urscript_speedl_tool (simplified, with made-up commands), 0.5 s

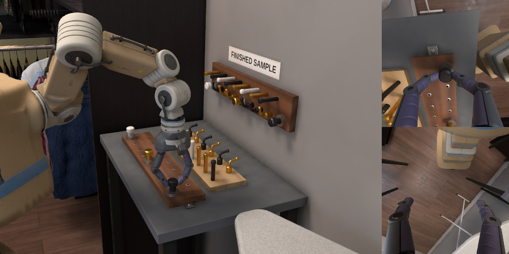R -361 318 514, 0 100 0, 59 0 81, 126, tips 0 -74 146, 0 74 147. L -41 505 904, -1 100 1, -93 0 -36, 21, tips 0 19 145, 0 -18 146. Base. Camera 1423, 0 36 93, 100 -1 0

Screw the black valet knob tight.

right: speedl(in_tool([0.000, 0.001, 0.000, 0.00, 0.00, 0.00]), a=5)
right: rq_move(0)
right: set_thumb([0.000, 0.000, 0.000])
right: set_index([0.000, 0.000, 0.000])
left: speedl(in_tool([0.001, 0.000, 0.000, 0.00, 0.00, 1.06]), a=5)
left: rq_move(242)
left: set_thumb([0.000, 0.000, 0.000])
left: set_index([0.000, 0.000, 0.000])
set_base([0.000, 0.000, 0.000])
